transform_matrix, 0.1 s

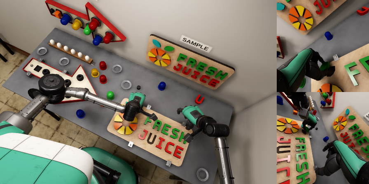R 477 -291 143, 0 0 -100, 64 77 0, 44, tips 15 6 125, 15 87 126, 7 43 74, -10 40 66, -21 39 60. L 485 -65 44, 3 1 -100, -99 -12 -3, 12, tips 15 -28 124, 16 -64 125, 6 -45 62, -10 -42 56, -22 -41 51. Base. Camera 158 -150 960, 39 12 -91, 43 -90 7
right matrix: -0.767 0.642 0.002 0.477 0.642 0.767 0.002 -0.291 -0.001 0.003 -1.000 0.143; gripper: 0.044; thumb: 0.015 0.006 0.125; index: 0.015 0.087 0.126; middle: 0.007 0.043 0.074; ring: -0.010 0.040 0.066; little: -0.021 0.039 0.060
left matrix: 0.122 -0.992 0.029 0.485 -0.993 -0.122 0.006 -0.065 -0.002 -0.030 -1.000 0.044; gripper: 0.012; thumb: 0.015 -0.028 0.124; index: 0.016 -0.064 0.125; middle: 0.006 -0.045 0.062; ring: -0.010 -0.042 0.056; little: -0.022 -0.041 0.051
base: 0.000 0.000 0.000

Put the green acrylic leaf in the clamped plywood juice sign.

right matrix: -0.767 0.642 0.002 0.478 0.642 0.767 0.002 -0.291 -0.001 0.003 -1.000 0.143; index: 0.015 0.087 0.125; middle: 0.007 0.044 0.073; ring: -0.010 0.041 0.066; little: -0.022 0.039 0.059
left matrix: 0.131 -0.991 0.024 0.471 -0.991 -0.131 0.007 -0.074 -0.004 -0.025 -1.000 0.040; gripper: 0.000; thumb: 0.016 -0.040 0.122; index: 0.017 -0.053 0.122; ring: -0.011 -0.042 0.056; little: -0.021 -0.041 0.051
